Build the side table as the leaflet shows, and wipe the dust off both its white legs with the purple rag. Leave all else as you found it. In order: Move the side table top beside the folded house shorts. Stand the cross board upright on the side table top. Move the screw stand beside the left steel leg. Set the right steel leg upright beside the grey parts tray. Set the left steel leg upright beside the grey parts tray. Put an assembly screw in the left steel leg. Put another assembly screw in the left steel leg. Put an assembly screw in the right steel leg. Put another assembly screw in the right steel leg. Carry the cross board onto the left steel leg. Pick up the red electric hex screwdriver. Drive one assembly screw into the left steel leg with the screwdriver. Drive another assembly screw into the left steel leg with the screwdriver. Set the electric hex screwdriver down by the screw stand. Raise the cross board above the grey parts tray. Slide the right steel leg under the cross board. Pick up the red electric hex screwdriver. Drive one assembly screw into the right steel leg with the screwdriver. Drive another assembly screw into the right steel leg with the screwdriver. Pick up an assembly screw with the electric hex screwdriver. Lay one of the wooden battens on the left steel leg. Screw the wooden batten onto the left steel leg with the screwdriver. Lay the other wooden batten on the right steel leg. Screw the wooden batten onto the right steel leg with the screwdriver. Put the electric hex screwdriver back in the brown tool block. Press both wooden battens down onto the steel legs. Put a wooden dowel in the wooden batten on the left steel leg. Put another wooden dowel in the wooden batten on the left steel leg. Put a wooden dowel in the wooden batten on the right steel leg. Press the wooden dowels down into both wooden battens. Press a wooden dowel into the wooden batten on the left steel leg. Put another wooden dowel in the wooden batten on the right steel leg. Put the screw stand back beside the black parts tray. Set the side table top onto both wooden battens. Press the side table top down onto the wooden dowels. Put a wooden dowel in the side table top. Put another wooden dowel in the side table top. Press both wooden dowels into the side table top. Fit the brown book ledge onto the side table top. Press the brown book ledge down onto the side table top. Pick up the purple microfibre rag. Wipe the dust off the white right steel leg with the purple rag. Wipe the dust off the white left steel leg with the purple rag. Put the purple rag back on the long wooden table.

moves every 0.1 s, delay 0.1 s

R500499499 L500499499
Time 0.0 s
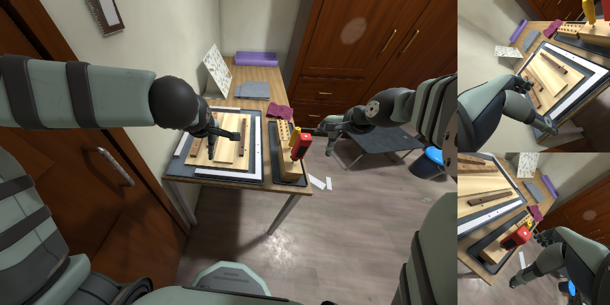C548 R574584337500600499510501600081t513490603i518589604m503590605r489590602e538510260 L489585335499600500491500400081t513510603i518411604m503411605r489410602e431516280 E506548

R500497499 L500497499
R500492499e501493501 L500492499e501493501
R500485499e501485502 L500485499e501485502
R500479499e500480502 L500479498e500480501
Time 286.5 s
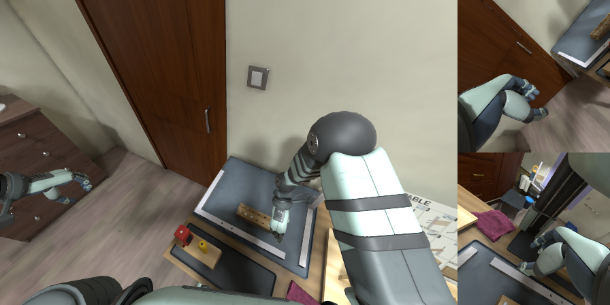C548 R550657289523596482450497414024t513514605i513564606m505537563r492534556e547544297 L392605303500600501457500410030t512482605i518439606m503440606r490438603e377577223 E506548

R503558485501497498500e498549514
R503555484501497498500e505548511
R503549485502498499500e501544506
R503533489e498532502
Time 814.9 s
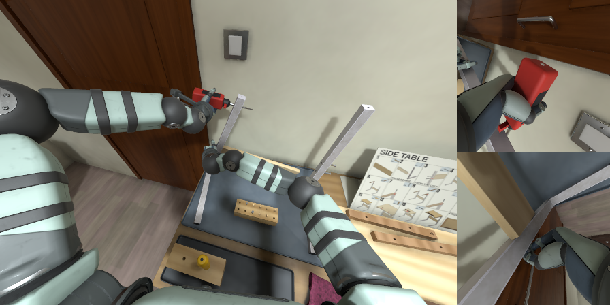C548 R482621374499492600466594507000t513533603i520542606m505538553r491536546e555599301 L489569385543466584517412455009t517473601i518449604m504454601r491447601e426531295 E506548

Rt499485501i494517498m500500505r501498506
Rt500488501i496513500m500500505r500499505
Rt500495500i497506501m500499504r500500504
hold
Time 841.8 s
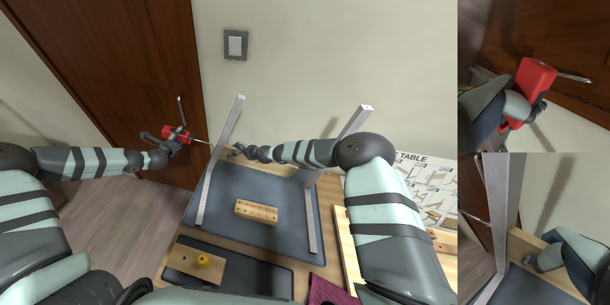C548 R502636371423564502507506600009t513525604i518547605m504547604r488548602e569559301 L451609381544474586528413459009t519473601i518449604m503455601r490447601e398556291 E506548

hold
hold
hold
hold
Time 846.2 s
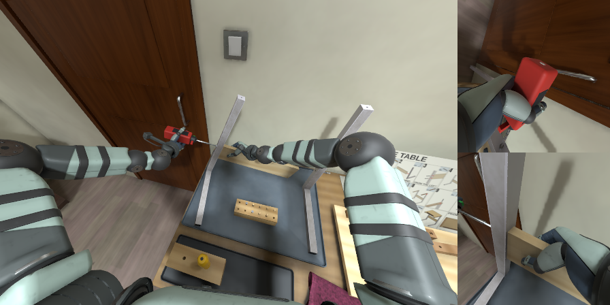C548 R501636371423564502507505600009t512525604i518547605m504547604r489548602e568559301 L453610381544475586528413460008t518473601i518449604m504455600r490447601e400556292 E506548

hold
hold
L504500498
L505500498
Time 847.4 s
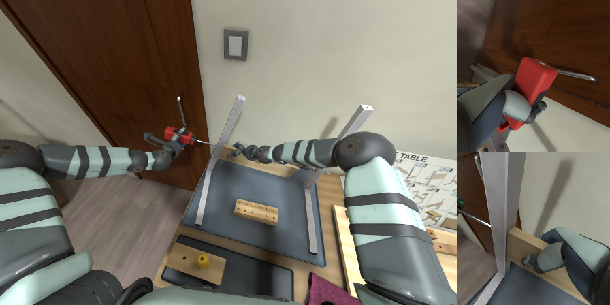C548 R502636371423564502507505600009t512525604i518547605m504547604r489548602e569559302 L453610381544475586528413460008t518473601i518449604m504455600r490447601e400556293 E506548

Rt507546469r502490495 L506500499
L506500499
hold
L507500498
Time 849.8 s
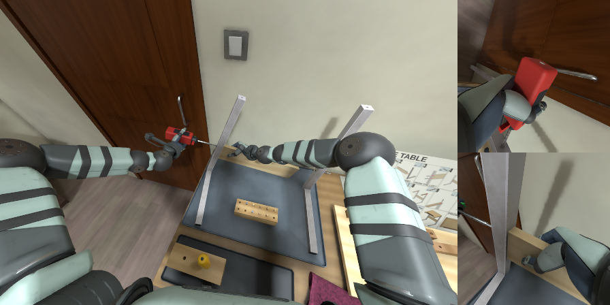C548 R502636371423564502507505600009t512525604i518547605m507548604r489548601e569559301 L454611381544475586528413460008t518473601i518449604m504455600r490447601e401556293 E506548

hold
Rt509546470m502485492
Rm501484491r502492496
hold
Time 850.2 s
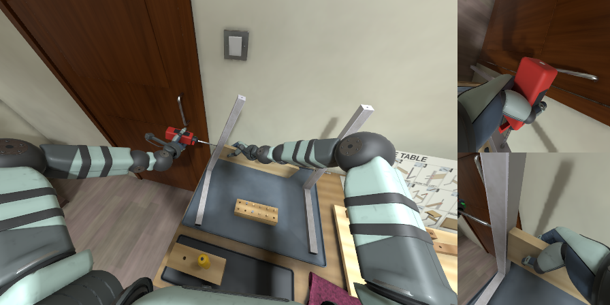C548 R502635371423564502507505600009t512525604i517547605m503548604r489548601e569559301 L454611381543475587528413461008t518473601i518449604m504455600r490447601e401556293 E506548

Rt508546469m503486492 L506499499
hold
L506500498
L506500498
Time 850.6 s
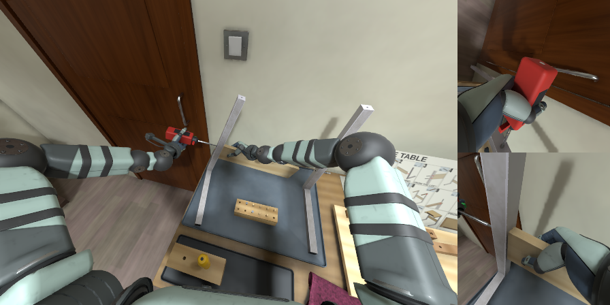C548 R502636371423564502507505600009t512525604i517547605m502548604r490548601e569559301 L455611381543475587528413461008t518473601i518449604m504455600r490447601e401556293 E506548

Rr500493497
L507499499
hold
hold
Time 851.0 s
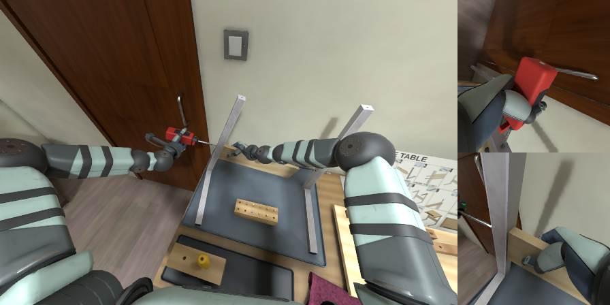C548 R502635371423564502507505600009t512525604i517547605m501548604r489548601e569559301 L455611381543475587528413461008t518473601i518449604m504455600r490447601e401556294 E506548

hold
hold
L507500498
hold
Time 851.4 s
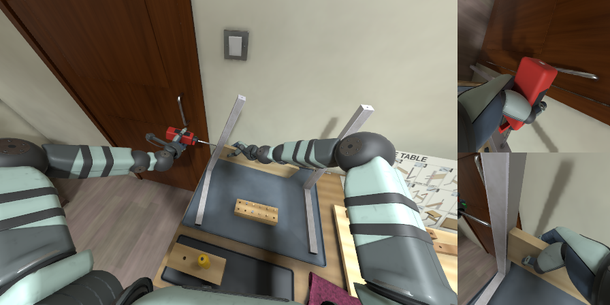C548 R502635371423564502507505600009t512525604i517547605m501548604r489548601e569559301 L455611381544475586528413460008t518473601i518449604m504455600r490447601e401556294 E506548

hold
Lt499465482m500501500
L507499498
hold
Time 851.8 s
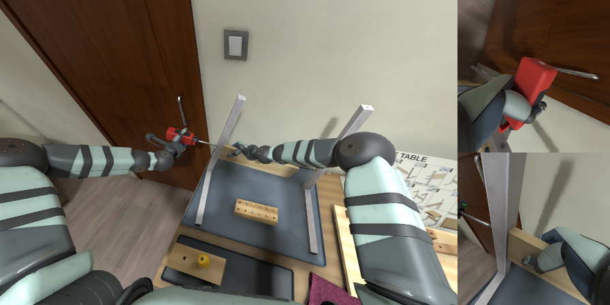C548 R502635371423564502507505600009t512525604i517547605m501548604r489548601e569559301 L455611381543475587528412461008t518473600i518449604m504455600r490447601e401556294 E506548

hold
hold
L507500498
hold
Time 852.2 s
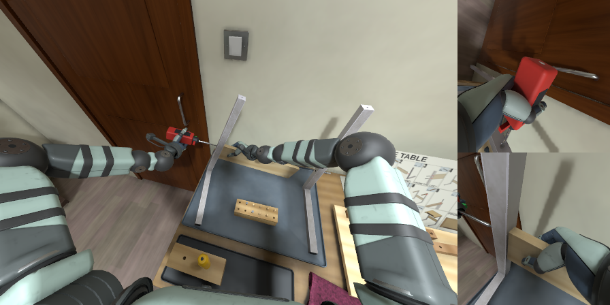C548 R502635371423564502507505600009t512525604i517547605m501548604r489548601e569559301 L455611381543475586528413460008t518473600i518449604m504455601r490447601e402556294 E506548

hold
hold
hold
hold
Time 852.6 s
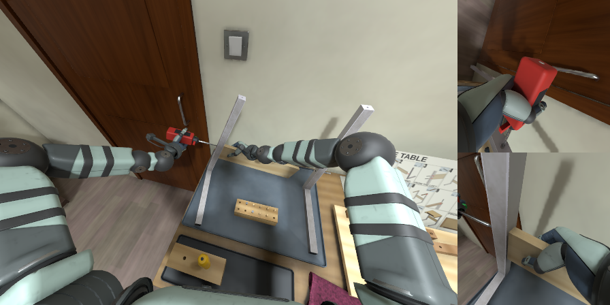C548 R502635371423564502507505600009t512525604i517547605m501548604r489548601e569559301 L455611381543475587528412461008t518473600i518449604m504455601r490447601e402556294 E506548

hold
hold
hold
hold
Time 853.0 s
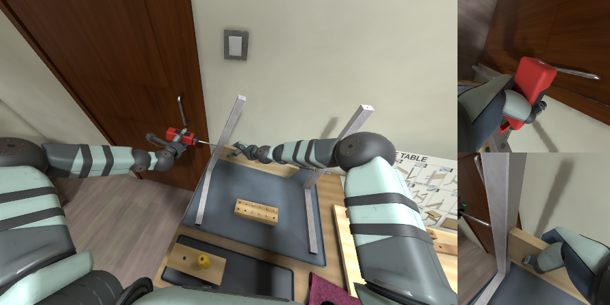C548 R502635371423564502507505600009t512525604i517547605m501548604r489548601e569559301 L455611381543476587529412462008t518472600i518448604m504455601r490447601e402556294 E506548

hold
hold
Rt509546469i499475485m503485491r501494497 L508499498
Lt498466483m500503499
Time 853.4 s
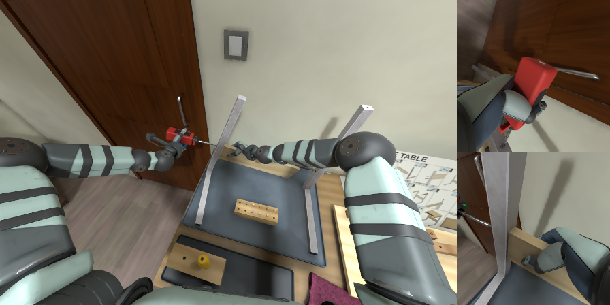C548 R502635371423564502507505600009t512525604i517547605m501548604r489548601e569559301 L455611381543476587529412461008t518472600i518448604m504455601r490447601e402556294 E506548

hold
hold
Rm501484490 L508501498
hold
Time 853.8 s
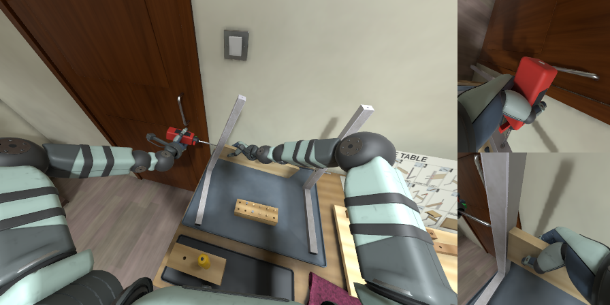C548 R502636371423564502507505600009t512525604i517547605m503548604r489548601e569559301 L455611381543475587528413460008t518472600i518448604m504455601r490447601e402556294 E506548

hold
hold
L509499498
hold
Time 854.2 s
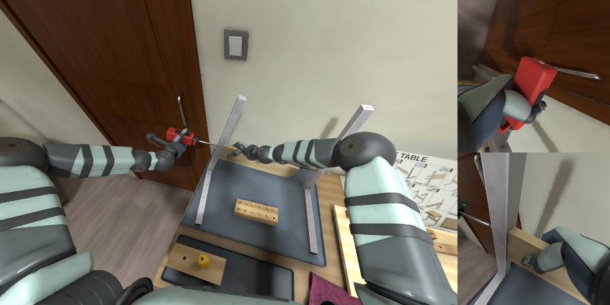C548 R502636371423564502507505600009t512525604i517547605m503548604r489548600e569559301 L455611381543476587529412462008t518472600i518448604m504455601r490447601e402556294 E506548

hold
hold
hold
L509500498
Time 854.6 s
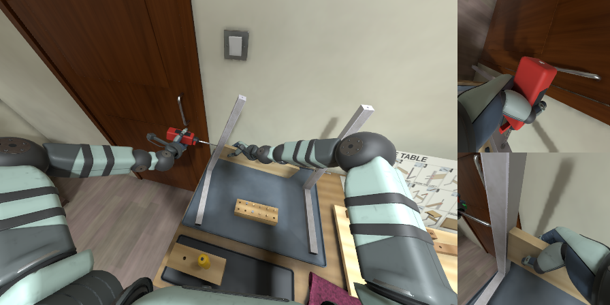C548 R502636371423564502507505600009t512525604i517547605m503548604r489548600e569559301 L456612381543476587529412462008t518472600i518448604m504455601r490447601e402556294 E506548

L509500498
hold
hold
hold
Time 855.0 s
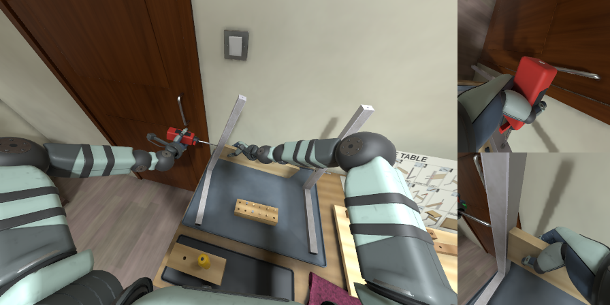C548 R502636371423564502507505600009t512525604i517547605m503548604r489548600e569559301 L456611381543476587528412461008t518472600i518448604m504455601r490447601e402556294 E506548

R496501498 L506499498
R498502498 L504498498
R499502498t509546469i499475485m501484491r501495498 L502497498
R500502497 L500497498
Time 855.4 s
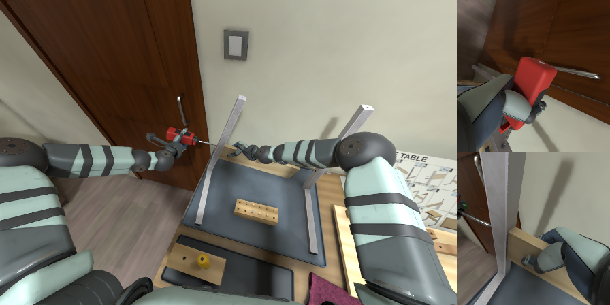C548 R502636370423564502507505600009t512525604i517547605m503547604r489548600e569559301 L455611381543476587528412461008t517472600i518448604m504455601r490447601e401556293 E506548

R501502497 L499497499
R501502498
hold
hold
hold
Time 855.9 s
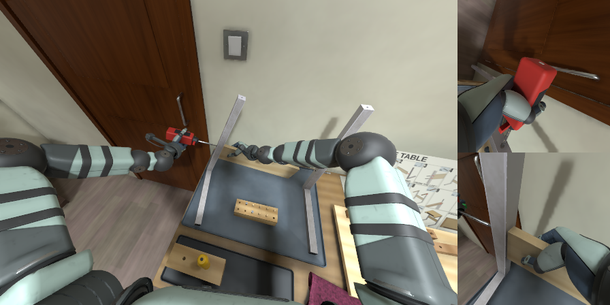C548 R502636370423564502507505600009t513525604i518547605m504548604r490548601e569559301 L455611380543475587528412461008t517472600i518448604m503455601r490447601e401556293 E506548

hold
hold
R501502498 L499497499
L497497499
L494496499
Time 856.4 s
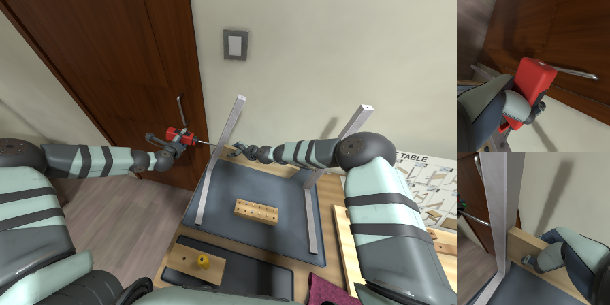C548 R502636370423563502507505600009t513525604i518547605m504548604r490548601e569559301 L455611380543475587528412461008t516472600i518448604m503455601r490447601e401556293 E506548

L490495500
L486491500
L481488500
L484488500
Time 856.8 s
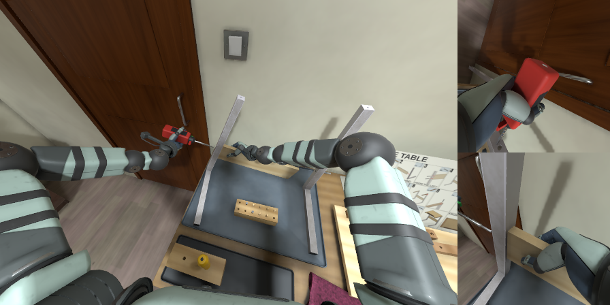C548 R502636370423564502507505600009t513525604i518547605m504548604r490548601e569559301 L450608381544474586528413459008t513472600i518449604m503455601r490446601e398556289 E506548

L486488501501501501500
L491491500
L495494499t505466483
hold
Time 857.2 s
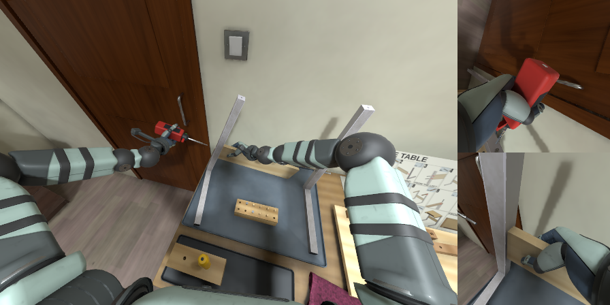C548 R502636370423563502507505600009t514525604i518547605m504548604r490548601e569559301 L445605381545473585528414458008t513472600i519449604m503455601r490446601e395555286 E506548

hold
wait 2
L501498499
Lt506466483
hold
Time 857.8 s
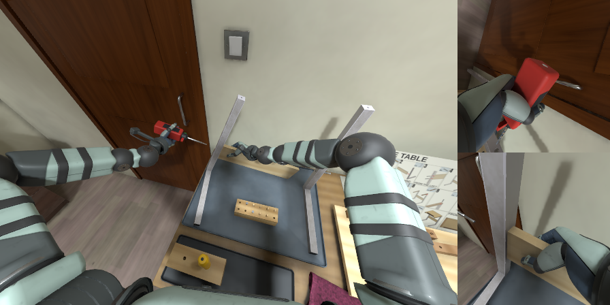C548 R502636370423563502507505600009t514525604i518547605m504548604r490548601e569559301 L444604381545473585528414458008t514472600i519449604m503455601r490446601e394555285 E506548

hold
hold
R504500499500502500500
R505498499
R506497499500503500500
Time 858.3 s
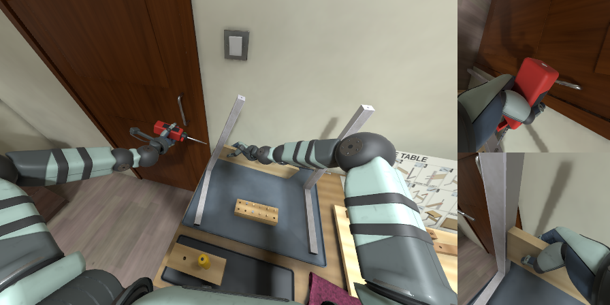C548 R502636370423564503507505600009t513525604i518547605m504548604r490548601e570558301 L444604381544473585528414458008t515472600i519449604m503455601r490446601e394555285 E506548

R506496498500505501500
R505495498500505501500
R505496498500505500500 L501498498t506466482
R505496499501506500500
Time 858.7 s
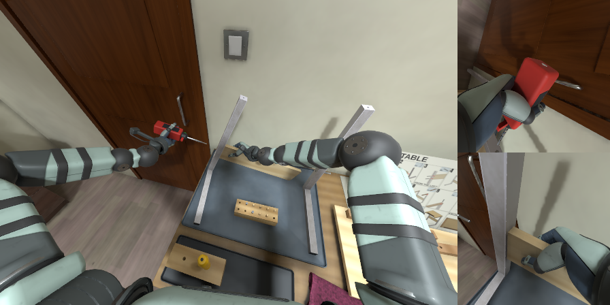C548 R504635370423564506513506599009t513525604i518547605m504548604r490549601e570557300 L444604381545473585528414458008t515472600i519449604m503455601r490446601e394555285 E506548

R504496498501506501500
R504496498500505501500
R505496499500505501500
R505496498500505500500
